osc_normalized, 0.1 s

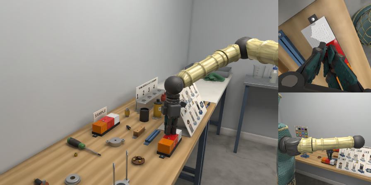R 598 -277 935, 0 0 -100, -70 72 0, 8. Camera 284 647 1435, 45 -84 -31, -88 -48 3

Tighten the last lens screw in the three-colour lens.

[0.002, -0.006, 0.000, 0.005, 0.000, -0.099, 0.90]
